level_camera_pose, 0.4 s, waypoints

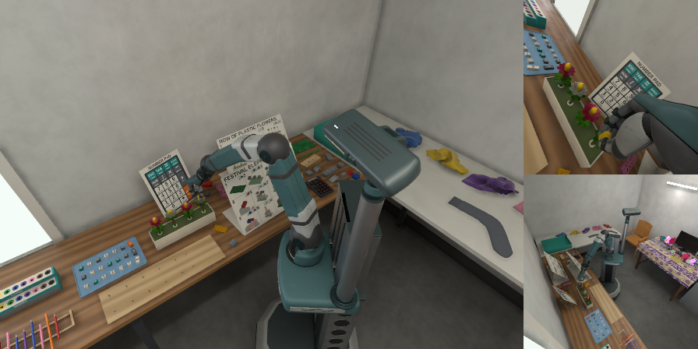R -309 984 975, 7 100 -6, -81 9 58, 7, tips 15 34 124, 25 56 125, 6 56 125. Base. Camera 1192, -2 66 75, 100 3 0
R423746494507600494419509558007t500500500i500500500m500500500 B500500500

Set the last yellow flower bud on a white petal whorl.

R420744504507600495421509561000t501505499i499496498m501498499
